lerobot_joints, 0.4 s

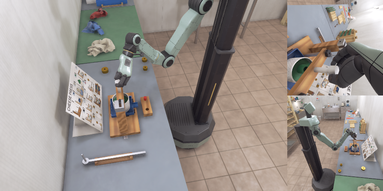R joints -29 29 113 23 -97 -68, 591 367 1124, 57 8 -82, -13 99 0, 26, tips 20 33 148, 31 78 150, 8 78 149, -13 51 67. Torso joints 698. Base. Camera 436 1217 1969, 1 -66 -75, -100 2 -3
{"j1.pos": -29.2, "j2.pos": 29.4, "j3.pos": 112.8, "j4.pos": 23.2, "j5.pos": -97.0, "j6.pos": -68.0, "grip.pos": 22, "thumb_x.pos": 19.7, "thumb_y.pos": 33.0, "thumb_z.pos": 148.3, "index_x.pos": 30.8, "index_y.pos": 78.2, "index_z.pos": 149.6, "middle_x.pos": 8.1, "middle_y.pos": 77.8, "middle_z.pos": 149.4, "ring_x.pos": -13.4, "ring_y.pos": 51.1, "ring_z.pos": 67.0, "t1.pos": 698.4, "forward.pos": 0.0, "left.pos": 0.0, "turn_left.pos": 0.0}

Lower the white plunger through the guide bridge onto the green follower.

{"j1.pos": -29.2, "j2.pos": 28.3, "j3.pos": 112.4, "j4.pos": 23.1, "j5.pos": -95.6, "j6.pos": -68.6, "grip.pos": 10, "thumb_x.pos": 21.8, "thumb_y.pos": 57.7, "thumb_z.pos": 140.7, "index_x.pos": 28.7, "index_y.pos": 65.5, "index_z.pos": 145.8, "middle_x.pos": 7.9, "middle_y.pos": 64.8, "middle_z.pos": 144.4, "ring_x.pos": -13.4, "ring_y.pos": 51.1, "ring_z.pos": 67.0, "t1.pos": 698.5, "forward.pos": 0.0, "left.pos": 0.0, "turn_left.pos": 0.0}
